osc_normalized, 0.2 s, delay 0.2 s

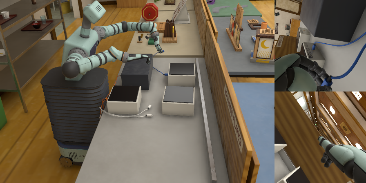R 548 -266 223, 57 -3 -82, 81 20 55, 0, tips 54 81 67, 19 67 88, 4 71 93. L 618 250 107, 50 1 -87, -3 100 0, 10, tips 14 -26 104, 21 -49 106, 5 -49 105. Base. Camera 740 -1725 934, -14 85 -51, 99 13 -6

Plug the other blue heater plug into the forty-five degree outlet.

[-0.001, 0.007, 0.003, 0.000, 0.000, 0.000, 1.00, 0.000, 0.000, 0.000, 0.000, 0.000, 0.000, 0.000, 0.000, 0.000, -0.001, 0.007, -0.001, 0.000, 0.000, 0.000, 1.00, 0.000, 0.000, 0.000, 0.000, 0.000, 0.000, 0.000, 0.000, 0.000, -0.297, 0.187, -0.002]
